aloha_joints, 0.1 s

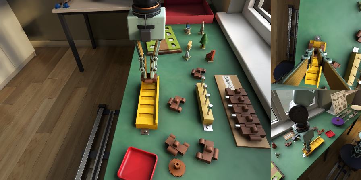R joints -22 53 101 0 27 150, 769 298 92, 0 0 -100, 79 -61 0, 13. Torso joints 249. Base. Camera 467 -161 527, 32 64 -70, 85 -52 -8
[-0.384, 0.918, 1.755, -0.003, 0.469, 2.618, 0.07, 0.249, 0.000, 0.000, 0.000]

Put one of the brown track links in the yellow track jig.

[-0.384, 0.920, 1.759, -0.001, 0.455, 2.615, 0.00, 0.250, 0.000, 0.000, 0.000]
